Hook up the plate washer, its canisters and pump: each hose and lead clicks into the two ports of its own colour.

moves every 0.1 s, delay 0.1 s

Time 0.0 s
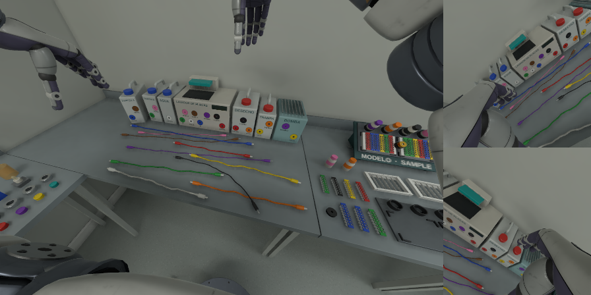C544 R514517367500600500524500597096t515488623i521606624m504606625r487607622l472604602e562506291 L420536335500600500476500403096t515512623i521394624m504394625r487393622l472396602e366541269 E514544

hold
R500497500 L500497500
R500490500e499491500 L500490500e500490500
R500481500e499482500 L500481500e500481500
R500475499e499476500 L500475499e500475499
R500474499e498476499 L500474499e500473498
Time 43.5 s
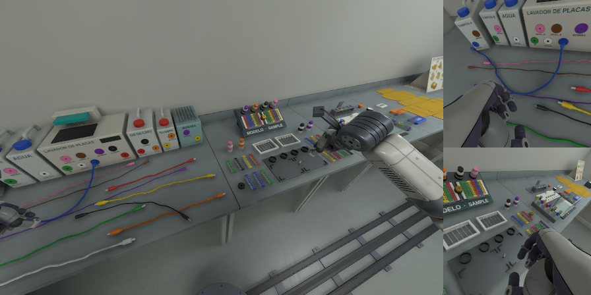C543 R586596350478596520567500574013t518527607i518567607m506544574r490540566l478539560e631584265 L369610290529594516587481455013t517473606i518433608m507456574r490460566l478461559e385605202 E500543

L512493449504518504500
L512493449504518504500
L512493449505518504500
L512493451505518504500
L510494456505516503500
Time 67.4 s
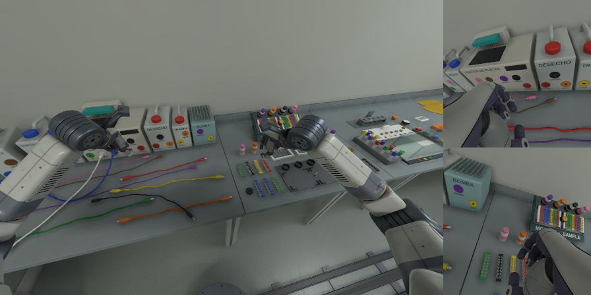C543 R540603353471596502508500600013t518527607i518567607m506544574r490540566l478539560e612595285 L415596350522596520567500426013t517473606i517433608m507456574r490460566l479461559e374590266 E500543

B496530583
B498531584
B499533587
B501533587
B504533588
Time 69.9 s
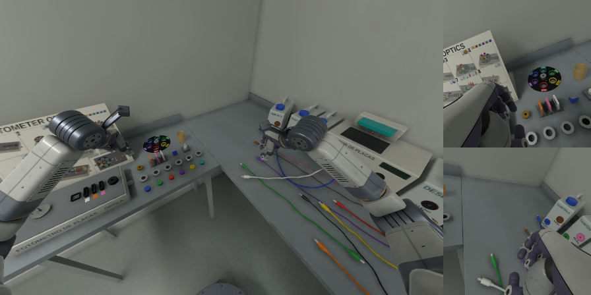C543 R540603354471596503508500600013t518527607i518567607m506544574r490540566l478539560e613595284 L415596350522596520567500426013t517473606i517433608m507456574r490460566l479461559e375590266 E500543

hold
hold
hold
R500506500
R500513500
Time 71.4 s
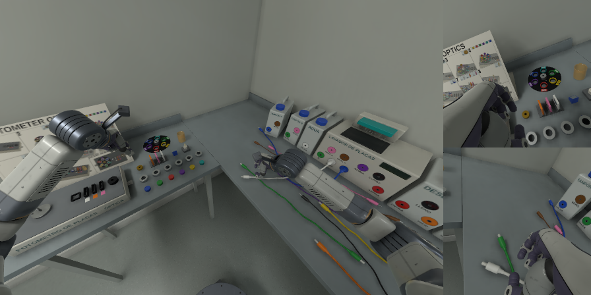C543 R539633353471596502507500600013t518527607i518567607m506544574r490540566l478539560e612606273 L415596350522596520567500426013t517473606i517433608m507456574r490460566l479461559e374590266 E500543

hold
hold
R497503500
R494507500
R489513500
R486516500
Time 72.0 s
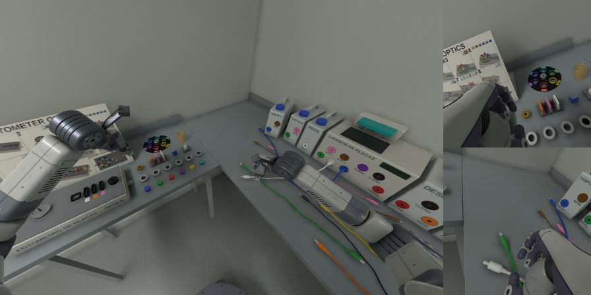C543 R538635353471596502507500600013t518527607i518567607m506544574r490540566l478539560e611607273 L415596350522596520567500426013t517473606i517433608m507456574r490460566l479461559e374590266 E500543

R485519500
R488519500500499500500
R493517500e496504499
R497513500
R500510500
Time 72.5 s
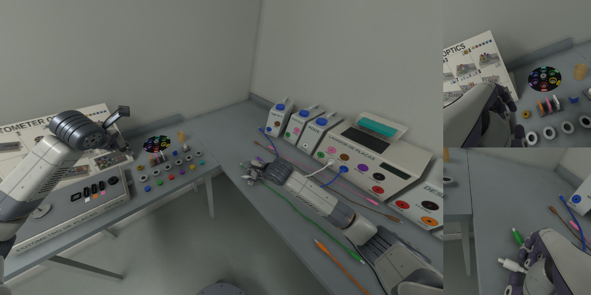C543 R532644353471596502506500600013t518527607i518567607m506544574r490540566l478539560e607612273 L415596350522596520567500426013t517473606i517433608m507456574r490460566l479461559e374590266 E500543

R500506500
R500504500
Rt499500500
Ri499500501
hold
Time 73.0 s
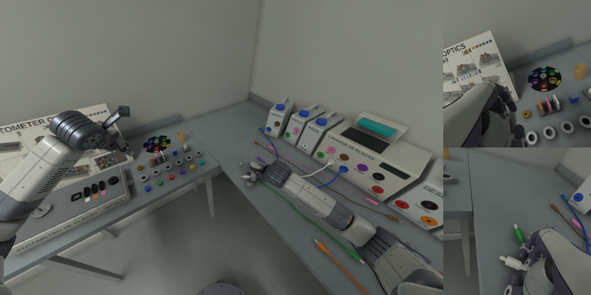C543 R532646354471596502506499600013t518527606i518567607m506544574r490540566l478539560e607612273 L415596350522596520567500426013t517473606i517433608m507456574r490460566l479461559e374590266 E500543

hold
hold
R500501500i500499500
R500499500
R500498500
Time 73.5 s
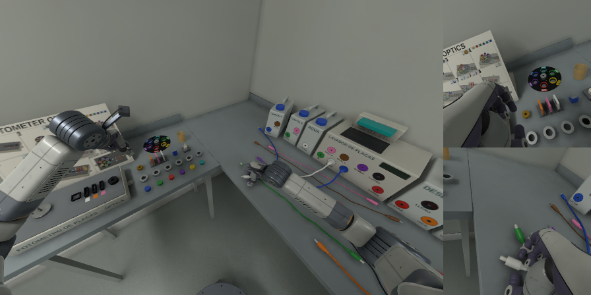C543 R532646354471596502506499600013t517527606i517567608m506544574r490540566l478539560e607612273 L415596350522596520567500426013t517473606i517433608m507456574r490460566l479461559e374590266 E500543

hold
hold
hold
hold
Rt501505500i501495500
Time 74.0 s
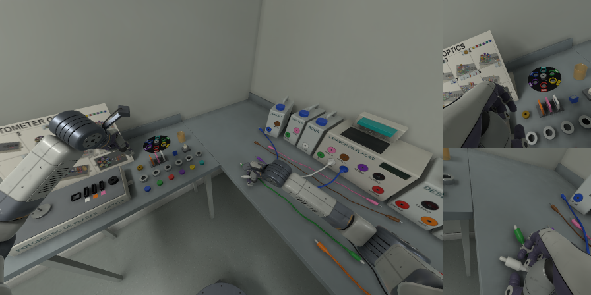C543 R532645353471596502506500600013t517527606i517567608m506544574r490540566l478539560e607612273 L415596350522596520567500426013t517473606i517433608m507456574r490460566l479461559e374590266 E500543

hold
Ri500495500
Rt500502500i500495500
Ri501495500
Rt500498500i501495500
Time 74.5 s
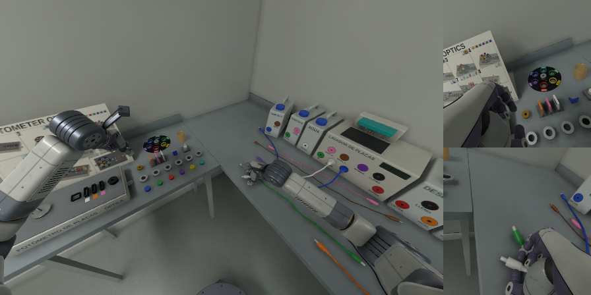C543 R532645353471596502506500600006t518532606i518561608m506544574r490540566l478539560e607612273 L415596350522596520567500426013t517473606i517433608m507456574r490460566l479461559e374590266 E500543

Rt500504498i501494497r500500499
Rt502518490i503483489m500500498r500500497l501501498
Rt504529481i506475479m500500497
Rt505531478i507473477m500500497r500500497l501501497
Rm500500497r500500497
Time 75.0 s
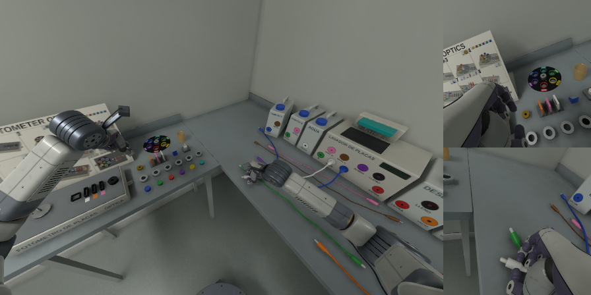C543 R532645353471596502506500600002t518534605i519557607m506544572r490540564l479539558e607612273 L415596350522596520567500426013t517473606i517433608m507456574r490460566l479461559e374590266 E500543

Ri507472477m500500497r500500497l500500498
R500501500m500500497r500500497l500500498
Rt504529478i507471476m500500497r500500497l500500498
R500502500
R500503500i508470475m500500497r500501497l500501498
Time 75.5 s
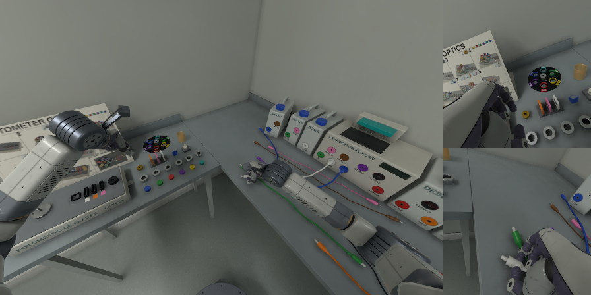C543 R532645353471596502506500600000t518536605i518559608m506544568r490540560l479540555e607612273 L415596350522596520567500426013t517473606i517433608m507456574r490460566l479461559e374590266 E500543

hold
Rm500500497l500501498
R500499501499501500500
R501494501499502500500m500501498r499501499l500501498
R502487501498505501500
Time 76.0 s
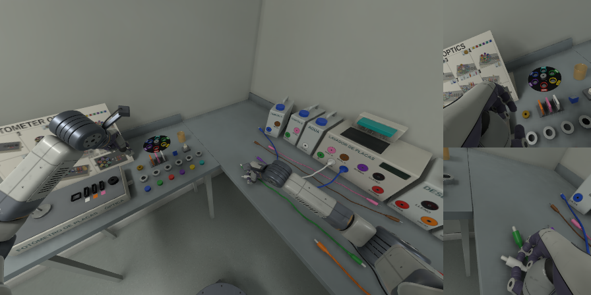C543 R532645354471596502507500600000t518536605i518559608m507544564r490541557l478541552e607612273 L415596350522596520567500426013t517473606i517433608m507456574r490460566l479461559e374590266 E500543

R502481501497509501500
R503477502496513501500t504528477r500502499
R505476503495516500500
R507477504494518501500
R509479505494519502500
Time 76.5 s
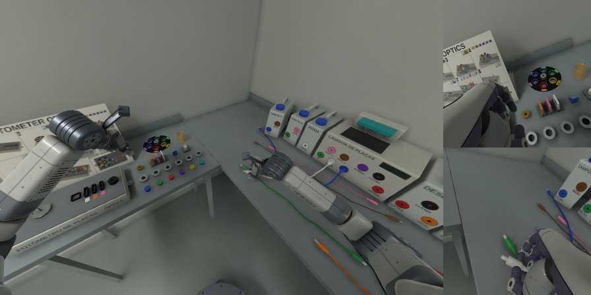C543 R534636354470595502524505597000t518537605i518559608m506545563r490543556l478542551e604612277 L415596350522596520567500426013t517473606i517433608m507456574r490460566l479461559e374590266 E500543

R513483507494520502500
R516486508494520502500
R518490509494519502500e494495511
R519492510494519503500e496495510
R520495511495520503500
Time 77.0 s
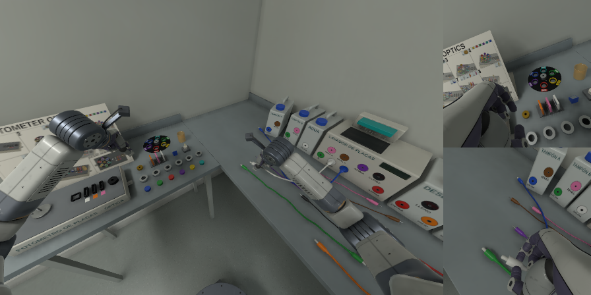C543 R540628358467594503554516582000t518537605i518559608m506545563r490543556l478542550e599611283 L415596350522596520567500426013t517473606i517433608m507456574r490460566l479461559e374590266 E500543

R521497510495520504500
R521498510495520504500
R522499510496519504500
R521500510496519504500
R522500511496520505500
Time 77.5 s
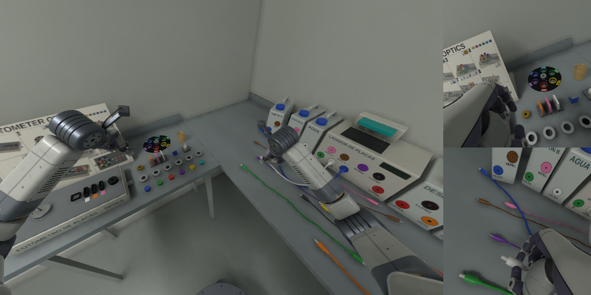C543 R550626363462592507577527558000t518537605i518559608m506545563r490543556l478542550e597610286 L415596350522596520567500426013t517473606i517433608m507456574r490460566l479461559e374590266 E500543

R521500510497520505500
R521501510497520505500
R521501510498519505500
R522500510498519506500
R522500510499519506500e499497503
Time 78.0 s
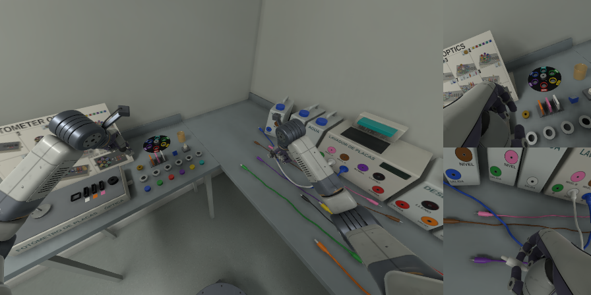C543 R561626368457589515589538527000t518537605i518559608m506545563r490543556l478542550e594610288 L415596350522596520567500426013t517473606i517433608m507456574r490460566l479461559e374590266 E500543

R521500510499520506500e499497503
R521500510499520506500
R520501509500520506500
R520501509500519506500
R521501509500519506500
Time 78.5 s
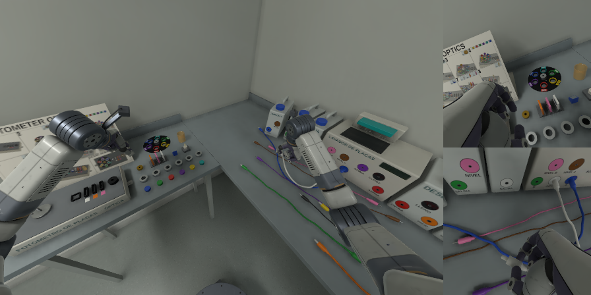C543 R571626374455585529588548496000t518537605i518559608m506545563r490543556l478542550e593609289 L415596350522596520567500426013t517473606i517433608m507456574r490460566l479461559e374590266 E500543

R521500509501519506500
R520501509502520506500
R520502510502520506500
R520503510502519505500
R520504509503519505500
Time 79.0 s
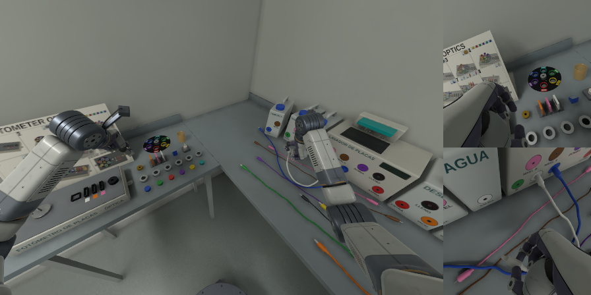C543 R582627379459579545576557468000t518537605i518559608m506545563r490543556l478542550e591609291 L415596350522596520567500426013t517473606i517433608m507456574r490460566l479461559e374590266 E500543

R518506508503520505500
R516509508504520505500e498502500
R514512508504520505500
R512514506504518505500
R509515505503516504500
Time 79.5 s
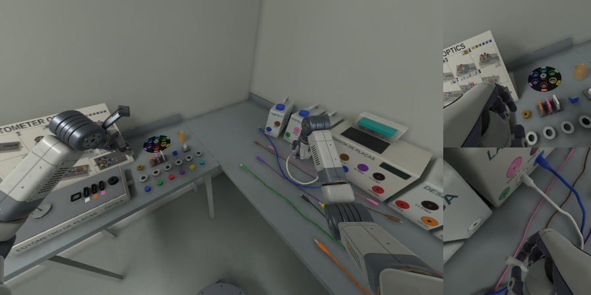C543 R591630384470573562556566449000t518537605i518559608m506545563r490543556l478542550e590609291 L415596350522596520567500426013t517473606i517433608m507456574r490460566l479461559e374590266 E500543

R506513503503513503500
R503510502502509502500
R501506500501505501500
R500502500501502500500
hold
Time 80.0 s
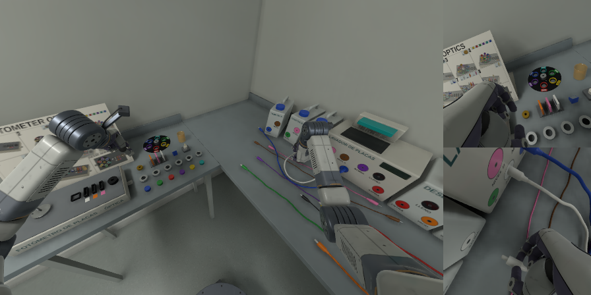C543 R594636386480569570541570442000t518537605i518559608m506545563r490543556l478542550e587612290 L415596350522596520567500426013t517473606i517433608m507456574r490460566l479461559e374590266 E500543

hold
R504500503
R509499507501501499500
R516499513501501498500
R521498517502501497500
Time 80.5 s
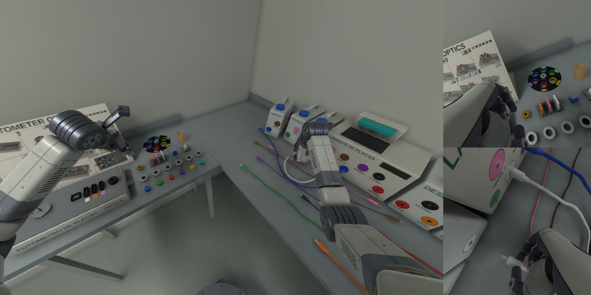C543 R596636387481568571541571443000t518537605i518559608m506545563r490543556l478542550e587611291 L415596350522596520567500426013t517473606i517433608m507456574r490460566l479461559e374590266 E500543

R523499518502501497500
R520499515
R515499512501501499500
R511499508500501500500
R507499505
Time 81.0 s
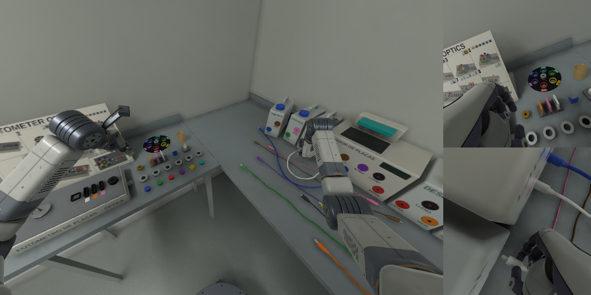C543 R606635395484567572543571444000t518537605i518559608m506545563r490543556l478542550e589604296 L415596350522596520567500426013t517473606i517433608m507456574r490460566l479461559e374590266 E500543

R505499503500501500500
R504500503500501500500
hold
R503500502
hold
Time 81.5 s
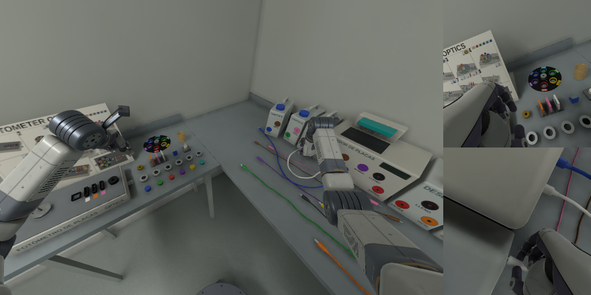C543 R607635397485568572542571443000t518537605i518560608m506545563r490543556l478542550e589602298 L415596350522596520567500426013t517473606i517433608m507456574r490460566l479461559e375590266 E500543

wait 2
R505500502497500498500
R507499503490501494500
R507499504485502491500
R506499505483503491500
R506499504489504495500
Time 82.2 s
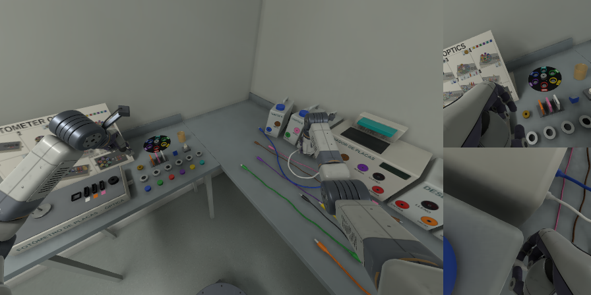C543 R608636397492578562546558433000t517537605i518560608m506545563r490543556l478542550e587596303 L415596350522596520567500426013t517473606i517433608m507456574r490460566l479461559e375590266 E500543

R506499504501504503500
R507500503511503509500t506527479i508468474
R508499502515502512500
R508499503
R508500504498500499500
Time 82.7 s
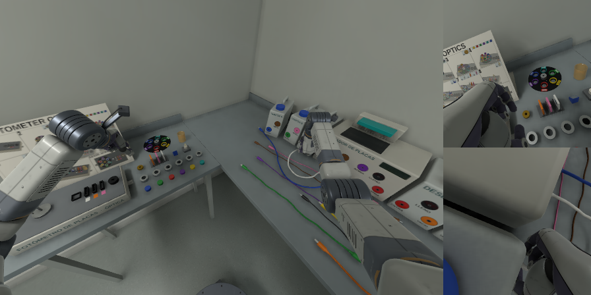C543 R608635398488573568537567435000t516538605i518560608m506545563r490543556l478542550e587596304 L415596350522596520567500426013t517473606i517433608m507456574r490460566l479461559e375590266 E500543

R507500504489500492500
R507500504485500489500
hold
R508500503502500501500
R509500503512500508500
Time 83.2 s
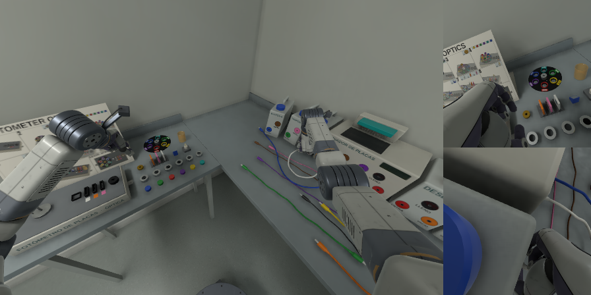C543 R609635398496582557543553427000t516538605i518561608m506545563r490543556l478542550e584587309 L415596350522596520567500426013t517473606i517433608m507456574r490460566l479461559e375590266 E500543

R509500502516500510500
hold
R508500503498500498500
R508500505488500492500
R508500505485500490500
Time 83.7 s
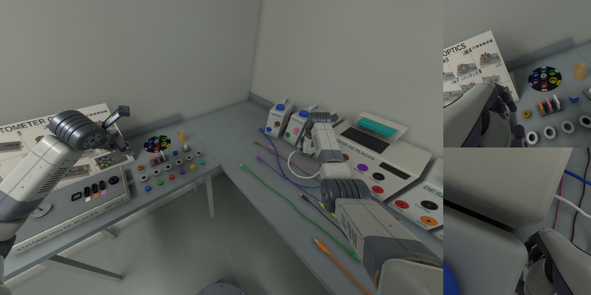C543 R609635398490575565539563433000t516538605i518561608m506545563r490543556l478542550e587595304 L415596350522596520567500426013t517473606i517433608m507456574r490460566l479461559e375590266 E500543

R508500504
R507500502502499501500
R507500501512499507500
R508500501516500510500
R508500502510500507500
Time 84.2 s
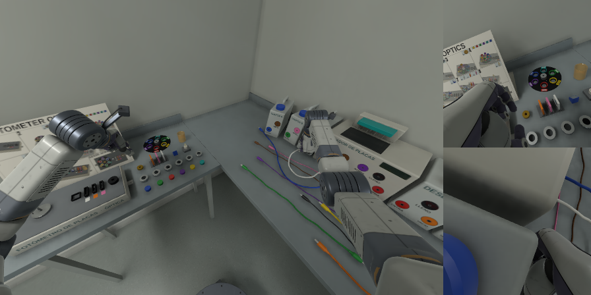C543 R610635398491576564540562432000t516538605i518561608m506545563r490543556l478542550e585591307 L415596350522596520567500426013t517473606i517433608m507456574r490460566l479461559e375590266 E500543

R507499503498500499500
hold
R507500503503500502500
R508500503509500506500
hold
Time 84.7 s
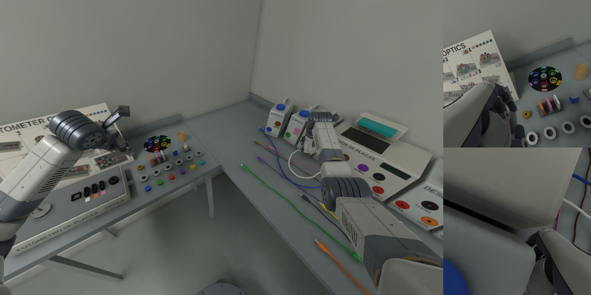C543 R610635398487572568537567436000t515539605i518561608m506545563r490543556l478542550e587594304 L415596350522596520567500426013t517473606i517433608m507456574r490460566l479461559e375590266 E500543

hold
hold
R508500504495500496500
R508500504491500493500
R508500504497500498500
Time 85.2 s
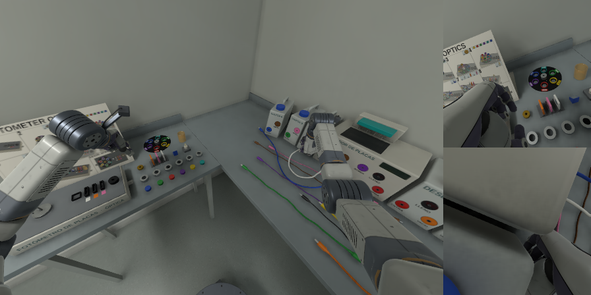C543 R610635399488573567537566435000t515539605i518561608m506545563r490543556l478542550e588596303 L415596350522596520567500426013t517473606i517433608m507456574r490460566l479461559e375590266 E500543

R509500504506500503500
R509500503502500501500
R509500504495500496500
R508500504498500499500
R508500503507500504500
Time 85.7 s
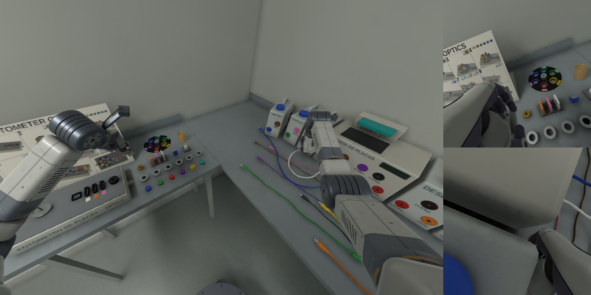C543 R610635399490576565538563433000t515539604i518562607m506545563r490543556l478542550e587593306 L415596350522596520567500426013t517473606i517433608m507456574r490460566l479461559e375590266 E500543

R504500500509500505500
R500500498
R499500498
hold
hold
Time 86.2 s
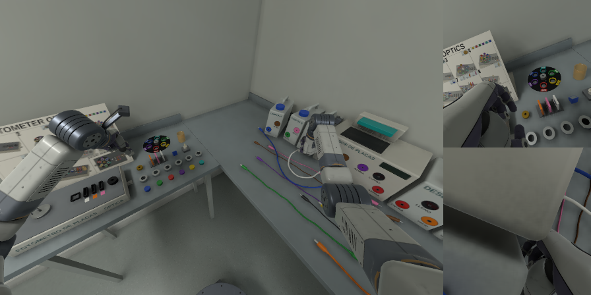C543 R609635398487569571535570438000t516539605i518561607m506545563r490543556l478542550e587599301 L415596350522596520567500426013t517473606i517433608m507456574r490460566l479461559e374590265 E500543

hold
hold
Rt503515490i504481490
Rt500501500i500499500
Rt500498500i500502500
Rt500497500i499505500
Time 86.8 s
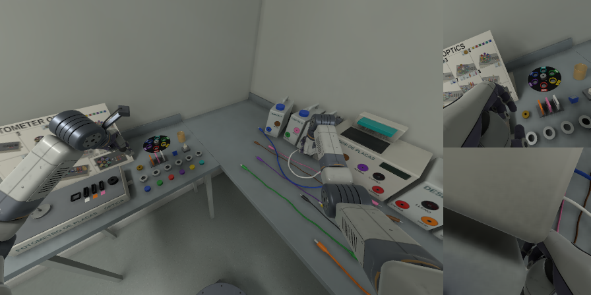C543 R609635398487569571535570438001t516537606i518561608m506545563r490543556l478542550e587599301 L415596350522596520567500426013t517473606i517433608m507456574r490460566l479461559e374590266 E500543

Rt500491501i499507499m500499503r500499502l500499501
Rt501489501i499507499m500499506r500496504l501498505
Rt501493501i500502500m500500507r500499505l500499504
Rt501498500m500500506r500499503l501498504
Ri500498501m500500505r500501504l500499504
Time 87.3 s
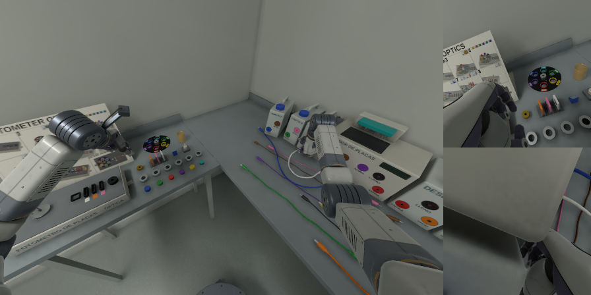C543 R609635398486569571535570438015t517526607i517569607m506544569r490541560l478540554e587599301 L415596350522596520567500426013t517473606i517433608m507456574r490460566l479461559e374590266 E500543

Rm500500504l501499504
Ri500499500r500501503
Rr500500502
R499498498l500500501
R498494494r500499501
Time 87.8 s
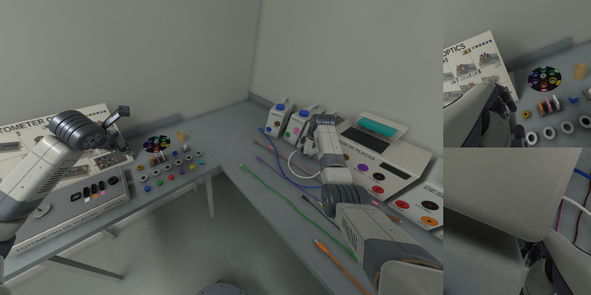C543 R609635398486569571535570438013t517527607i517567608m506544574r490541564l479539559e587599301 L415596350522596520567500426013t517473606i517433608m507456574r490460566l479461559e374590266 E500543

R496488488500499500500r500499501
R492481483
R490476481501497499500r500499501
R490473481502494498500r500500501
R493473484503491496500e511507488
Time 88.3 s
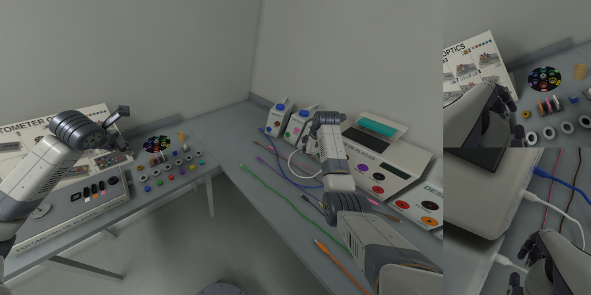C543 R606627391485569571538571440013t517527607i517567608m506544574r490540566l478539559e588604297 L415596350522596520567500426013t517473606i517433608m507456574r490460566l479461559e374590266 E500543

R498475489503488494500
R502476493504485492500
R504478494504483491500
R503480494504483491500
R502481494503483491500
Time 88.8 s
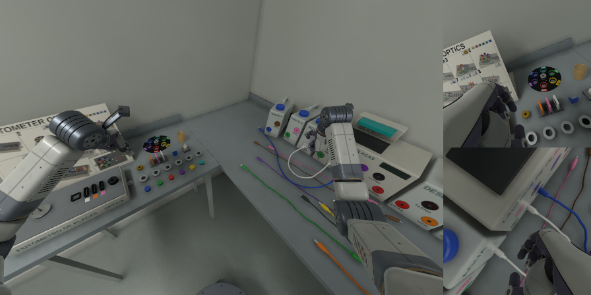C543 R605614385477566571559568456013t517527607i517567608m506544574r490540566l479539559e595606291 L415596350522596520567500426013t517473606i517433608m507456574r490460566l479461559e374590266 E500543

R500482493503483491500
R499482492503483491500
R498483491502483490500
R497484491502483490500
R496486490501483490500
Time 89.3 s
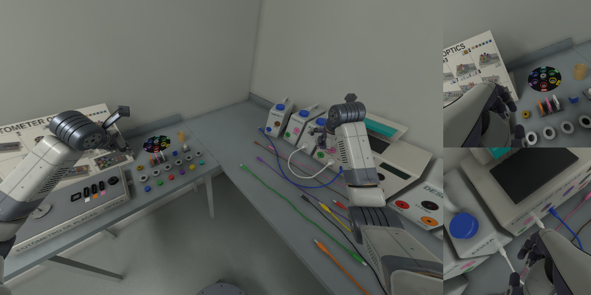C543 R604605381467568566579558480013t517527607i517567608m506544574r490540566l479539559e602605287 L415596350522596520567500426013t517473606i517433608m507456574r490460566l479461559e374590266 E500543

R494487490501483490500
R493488489501483490500e516495489
R493489488501483490500
R493491487500484490500
R492491487499484489500
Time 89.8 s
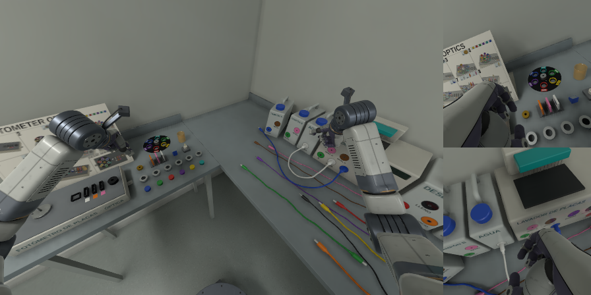C543 R601599375462573556590542506013t517527607i517567608m506544574r490540566l479539559e609603281 L415596350522596520567500426013t517473606i517433608m507456574r490460566l479461559e374590266 E500543

R491492487499484489500
R490493487499483489500
R490494486499483490500
R489495485498483489500
R489496484498484489500
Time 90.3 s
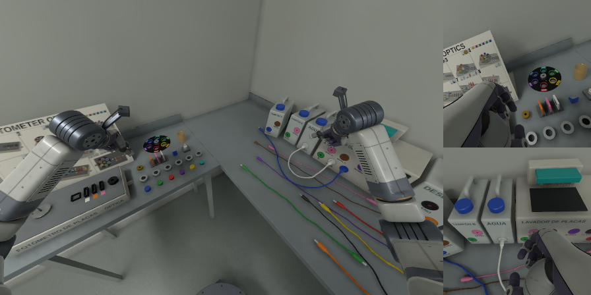C543 R596596368462582544591525532013t517527607i517567608m506544574r490540566l479539559e615601277 L415596350522596520567500426013t517473606i517433608m507456574r490460566l479461559e374590266 E500543

R489497483498484489500
R489498483498484490500
R490499483497484490500
R490500483497484489500
R490501482497484489500
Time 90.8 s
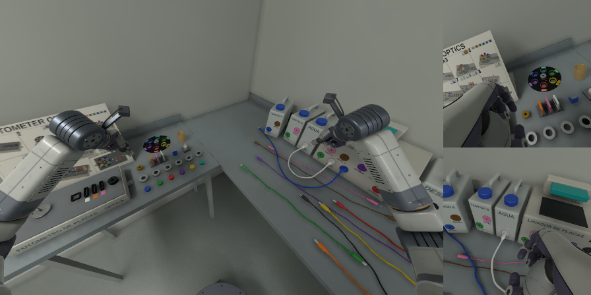C543 R591595359468590531583510555013t517527607i517567608m506544574r490540566l479539559e620598272 L415596350522596520567500426013t517473606i517433608m507456574r490460566l479461559e374590266 E500543

R489501482497485490500
R491501484497487492500
R493501488498489493500
R495501492498492495500
R498501496
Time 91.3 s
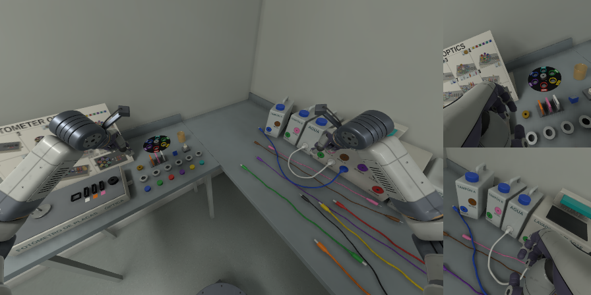C543 R587596351477595521569501573013t517527607i517567608m506544574r490540566l479539559e624595268 L415596350522596520567500426013t517473606i517433608m507456574r490460566l479461559e374590266 E500543

R499500498
hold
R500500500500500500500
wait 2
B500500506
B500500516
B500500528
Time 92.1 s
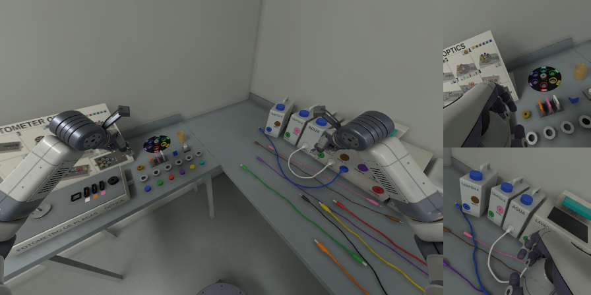C543 R587596350478596519567500574013t517527607i517567608m506544574r490540566l479539559e625595267 L415596350522596520567500426013t517473606i517433608m507456574r490460566l479461559e374590266 E500543

B500500539
B500500550
B500500559
B499500566
B499500572
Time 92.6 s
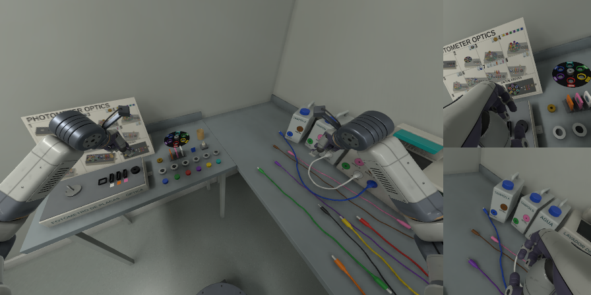C543 R587596350478596519567501574013t517527607i517567608m506544574r490540566l479539559e625595267 L415596350522596520567500426013t517473606i517433608m507456574r490460566l479461559e374590265 E500543

B500500576
B500500579
B500500580
B500500581
B500500578
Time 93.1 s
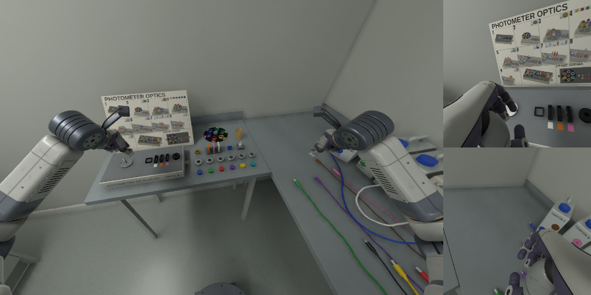C543 R587596350478596519567501574013t517527607i517567608m506544574r490540566l479539559e625595267 L415596350522596520567500426013t517473606i517433608m507456574r490460566l479461559e374590265 E500543

B499500572
B499500568
B500500560
B500500551
B500500540
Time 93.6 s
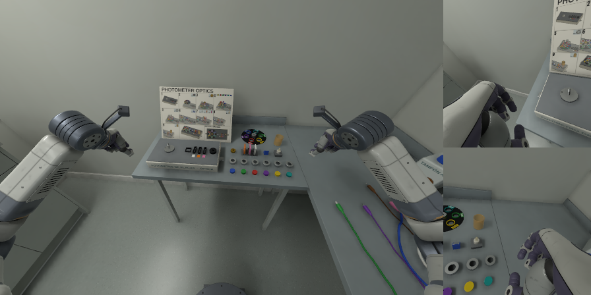C543 R587596350478596519567500574013t517527607i517567608m506544574r490540566l479539559e625595267 L415596350522596520567500426013t517473606i517433608m507456574r490460566l479461559e374590266 E500543

B500500530
B500500519
hold
hold
hold
